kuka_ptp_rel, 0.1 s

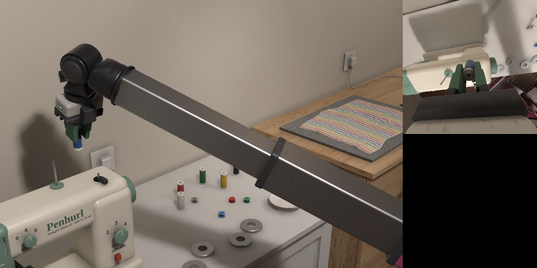R joints -75 113 275 321 -8 -99 28, 251 1049 385, 20 20 -96, 71 -71 0, 20. Camera -904 706 899, 91 4 -41, 4 -100 -1

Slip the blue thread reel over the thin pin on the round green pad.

PTP_REL {A1 -1.15, A2 0.32, A3 2.0, A4 1.7, A5 -0.29, A6 -0.47, A7 1.01}
GRIP(14.0)
